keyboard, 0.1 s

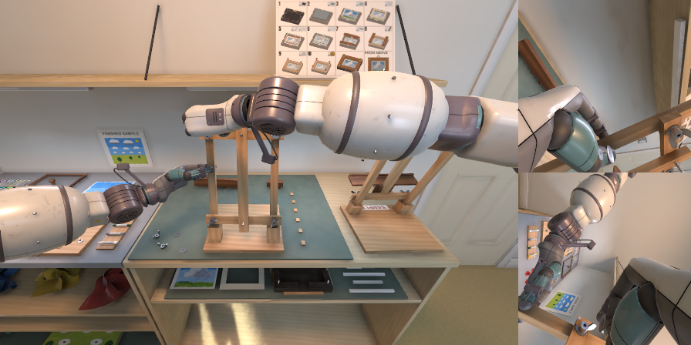R -149 173 544, -33 34 88, -95 -10 -31, 0, tips 30 54 100, 26 60 154, 8 54 93. L -158 323 576, 98 -20 6, 0 -27 -96, 1, tips 24 -44 153, 25 -74 155, 9 -56 78. Base. Head 0 30. Camera 1443, 0 50 87, 100 0 0

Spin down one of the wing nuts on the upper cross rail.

R> d3 r2 s5 L> x1
